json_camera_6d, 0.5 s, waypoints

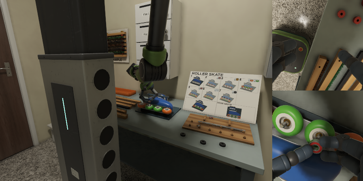R 88 75 1002, 16 95 25, -98 11 18, 9, tips 0 -15 129, 12 11 130, -12 11 130. L -417 -12 1095, 3 97 26, 36 -25 90, 65, tips 0 42 146, 12 -40 147, -12 -41 146. Base. Camera 426, -3 -97 -26
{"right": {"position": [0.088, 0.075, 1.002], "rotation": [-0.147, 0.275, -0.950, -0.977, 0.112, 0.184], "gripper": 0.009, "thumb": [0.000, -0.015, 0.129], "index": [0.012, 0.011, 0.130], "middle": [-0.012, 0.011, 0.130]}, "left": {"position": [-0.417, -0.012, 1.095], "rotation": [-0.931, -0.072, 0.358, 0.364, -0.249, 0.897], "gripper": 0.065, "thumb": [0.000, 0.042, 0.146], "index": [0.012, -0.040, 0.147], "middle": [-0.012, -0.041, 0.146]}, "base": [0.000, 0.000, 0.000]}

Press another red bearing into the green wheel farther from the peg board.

{"right": {"position": [0.088, 0.090, 1.005], "rotation": [-0.146, 0.283, -0.948, -0.973, 0.132, 0.190], "gripper": 0.000, "thumb": [0.000, -0.010, 0.126], "index": [0.012, 0.007, 0.128], "middle": [-0.012, 0.007, 0.128]}, "left": {"position": [-0.416, -0.012, 1.095], "rotation": [-0.931, -0.072, 0.358, 0.364, -0.250, 0.897], "gripper": 0.065, "thumb": [0.000, 0.042, 0.145], "index": [0.012, -0.041, 0.147], "middle": [-0.012, -0.040, 0.146]}, "base": [0.000, 0.000, 0.000]}
